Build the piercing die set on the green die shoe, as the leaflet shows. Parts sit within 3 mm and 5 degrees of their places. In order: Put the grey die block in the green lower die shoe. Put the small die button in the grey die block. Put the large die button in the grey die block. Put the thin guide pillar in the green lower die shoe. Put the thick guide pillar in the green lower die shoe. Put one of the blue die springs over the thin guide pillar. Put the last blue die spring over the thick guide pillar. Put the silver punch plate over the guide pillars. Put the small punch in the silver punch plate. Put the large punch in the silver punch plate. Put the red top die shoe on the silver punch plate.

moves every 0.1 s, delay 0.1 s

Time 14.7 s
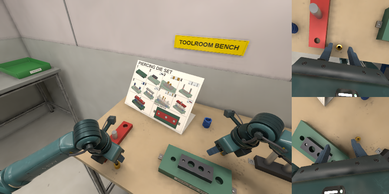C535 R572617328488594533595501532066e619581248 L471620321516594529587500451047e398595278

R529509514501521499500
R517506508501509499500
R508502504
R503501501500501500500
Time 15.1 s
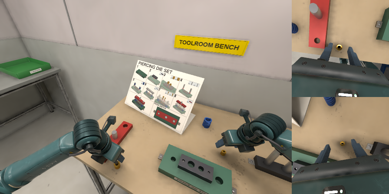C535 R585620334500593537600500500066e618582248 L471620321516594529587500451047e398595278

hold
hold
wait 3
R499499500
hold
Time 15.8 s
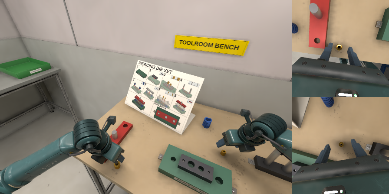C535 R586621334500593537600500499066e618582248 L471620321516594529587500451047e398595278

hold
hold
R500505500500499500475
R499512500
R499519499500499499500
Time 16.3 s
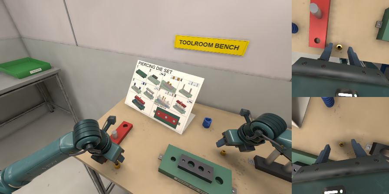C535 R586621335500593537600500500065e618582248 L471620321516594529587500451047e398595278

R500523500
R500521500500499500500
R500515500
hold
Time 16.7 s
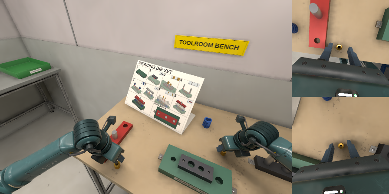C535 R585630334500593537600500501041e617585246 L471620321516594529587500451047e398595278

R500502499
R500500500
hold
R500500500500500500460
hold
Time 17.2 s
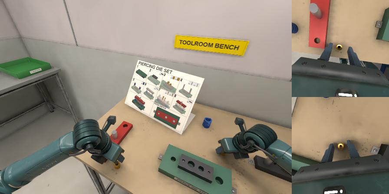C535 R585631334500593537600500501041e617585246 L471620321516594529587500451047e398595278

hold
hold
hold
hold
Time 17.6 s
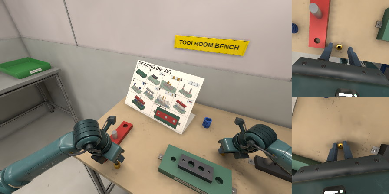C535 R585631334500593537600500501018e617585246 L471620321516594529587500451047e398595278

hold
R500496500
R499491500
R496483498
R490478493
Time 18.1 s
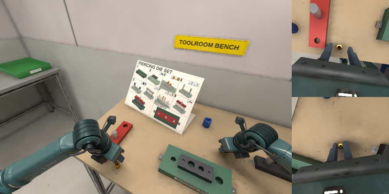C535 R585630334500593537600500501018e617585246 L471620321516594529587500451047e398595278

R480475486
R470475481500499500500
R463479478
R460484476500499500500
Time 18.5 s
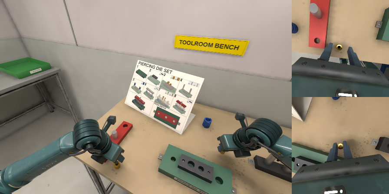C535 R577620329500593537600500502018e618583247 L471620321516594529587500451047e398595278

R459489475
R460493474499499500500
R464497477
R469501481500499500500
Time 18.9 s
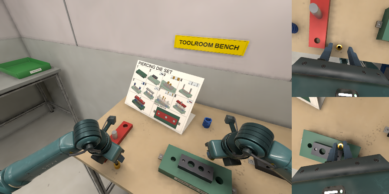C535 R560614318499593537600499503018e614587251 L471620321516594529587500451047e398595278

R479505487
R489506493
R496504497
R499502499
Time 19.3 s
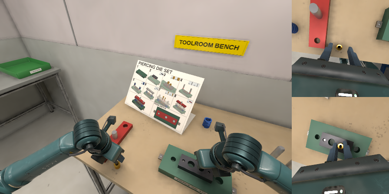C535 R551616313499593537600499504018e610590253 L471620321516594529587500451047e398595279

hold
hold
R500500500
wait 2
R500502500
R500504500499500500500
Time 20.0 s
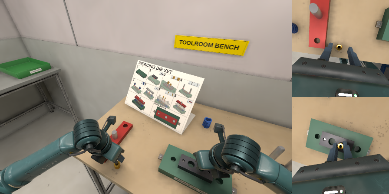C535 R551616312499593537600499504018e610590252 L471620321516594529587500451047e398595278

R500505500
R500505500
R500504500
R501504500
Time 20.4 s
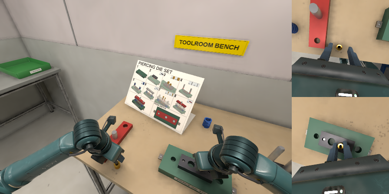C535 R551618312499593536600499504018e610591252 L471620321516594529587500451047e398595278

R500503500
R500503500
R500503500
R500504500
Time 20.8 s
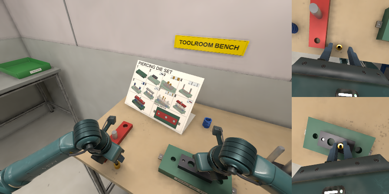C535 R551620312499593536600499504018e610591251 L471620321516594529587500451047e398595278

R500504500
R500504500
hold
hold
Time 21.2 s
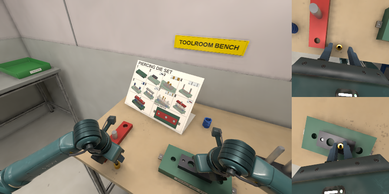C535 R551621312499593536600499504018e610592251 L471620321516594529587500451047e398595278

hold
R500499500500500500515 L500506499
L499512499
R500498500 L499520499
R500497500 L499525499499500500500
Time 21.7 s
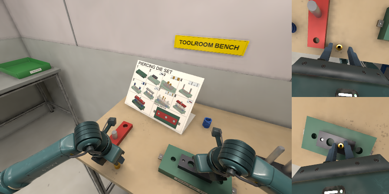C535 R551621312499593536600499504027e610592251 L471622321516594528587500450047e397595277

R500497500 L500522499
R500497500 L500516499
L500508500
hold
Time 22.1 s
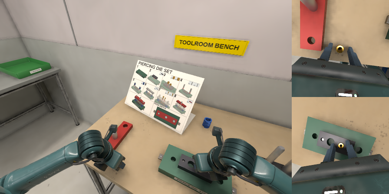C535 R551620312499593536600499504033e610591251 L470631320516595528587500450047e396596274

hold
R500500500500500500509 L500500500500500500460
L500500500500500500460
L500500500500500500460
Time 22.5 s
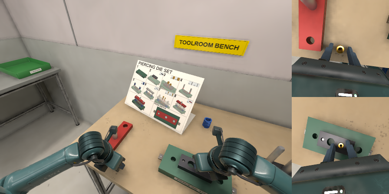C535 R551620312499593536600499504038e610591251 L470632320516595528587500450039e396596273

L500500500500500500465
hold
hold
L500499500
R500497500 L500496500
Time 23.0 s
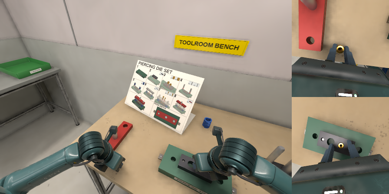C535 R551620312499593536600499504042e610591251 L470632320516595528587500450024e396596273

R500493500 L502491500
R500488500 L509483500500502500500
R502484500 L519477499500504500500
R512478502500503500500e511483506 L534474498500509500500e529505530
